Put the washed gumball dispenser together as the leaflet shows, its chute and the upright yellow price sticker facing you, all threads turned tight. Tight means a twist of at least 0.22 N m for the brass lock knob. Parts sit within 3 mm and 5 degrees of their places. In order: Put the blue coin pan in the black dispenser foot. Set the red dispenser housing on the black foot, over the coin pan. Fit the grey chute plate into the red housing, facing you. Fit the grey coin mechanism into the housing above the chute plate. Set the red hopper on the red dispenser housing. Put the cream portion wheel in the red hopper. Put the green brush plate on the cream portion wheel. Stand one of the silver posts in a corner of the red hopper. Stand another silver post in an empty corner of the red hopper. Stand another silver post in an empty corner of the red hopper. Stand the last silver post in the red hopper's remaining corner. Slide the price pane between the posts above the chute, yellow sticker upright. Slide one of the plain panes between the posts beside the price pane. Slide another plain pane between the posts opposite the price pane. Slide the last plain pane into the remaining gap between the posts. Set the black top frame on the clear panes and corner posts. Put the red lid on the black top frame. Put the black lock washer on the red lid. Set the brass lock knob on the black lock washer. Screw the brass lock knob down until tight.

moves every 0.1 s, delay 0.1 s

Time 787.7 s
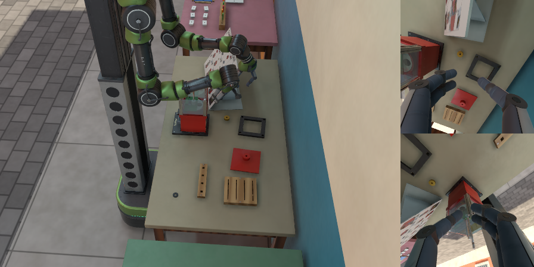C547 R525812591462590521430486430015t500483646i512515647m488515647e449776566 L558824631488599495599513511038t500528645i512473646m488473646e470775671

R488520441501524515500 L505568481501515493500
R486516453501519512500 L501570485501514493500
R486512463500514509500 L499570489501513493500
R488508475500510507500 L498566493501511494500
R491504484499507505500 L498559496501509495500
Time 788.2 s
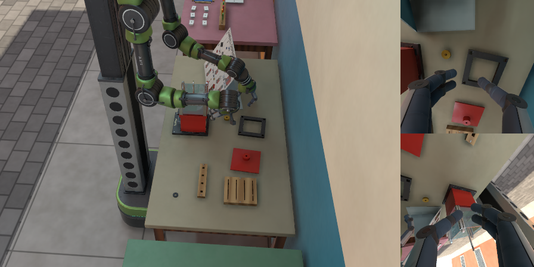C547 R521818571455581536416474453015t500483646i512515647m488515647e449776566 L560851624495600499600505492038t500528645i512473646m488473646e472775669

R494501491 L498548498500507496500
R497499496 L499538499500506497500
L498527500
L499518500
L499510501500501499500
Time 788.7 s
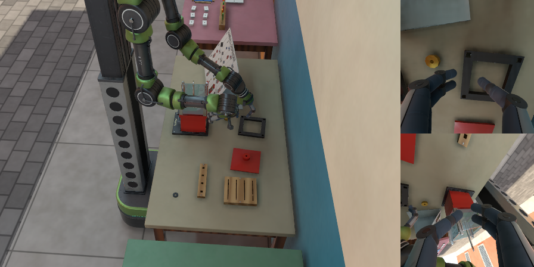C547 R520819567453580538415471457015t500483646i512515647m488515647e449776566 L560868623499600500599501483038t500528645i512473646m488473646e476774666

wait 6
R499499501
hold
hold
L499504501
L499510501500501500500
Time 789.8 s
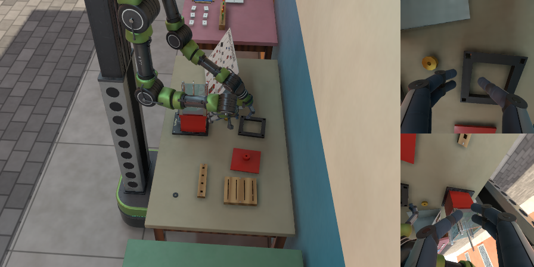C547 R520819568453580537415470457015t500483646i512515647m488515647e449776566 L560870623500600500598500483038t500528645i512473646m488473646e477773665

L499516501
L499520501
L500520500
L499518501
L499513500
